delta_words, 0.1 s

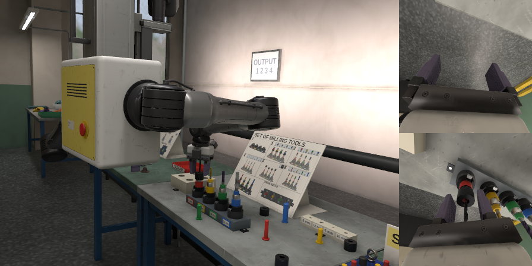R 13 324 1309, 0 100 0, 92 0 -39, 46. L -285 340 1414, 0 100 0, 62 0 -79, 94. Base. Camera 458, 0 13 99, 100 -4 0

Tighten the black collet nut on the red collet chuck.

R up 1 ccw 30 L right 0 B500500500
